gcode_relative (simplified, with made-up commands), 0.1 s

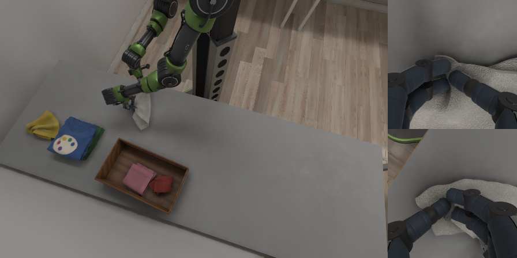R 322 -84 834, 1 34 -94, 2 94 34, 0, tips 0 -10 145, 12 2 145, -12 3 145. L 445 -10 805, 0 0 -100, -79 -61 0, 0, tips 0 5 141, 12 -10 145, -12 -9 145. Base. Camera 379 646 1835, -18 -29 -94, -86 50 1

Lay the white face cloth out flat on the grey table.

T1 G91 G1 X0.5 Y-0.6 Z1.4 A0.0 B0.0 C0.5 S0.0
T2 G91 G1 X0.3 Y0.0 Z2.9 A0.2 B-0.3 C0.0 S0.0
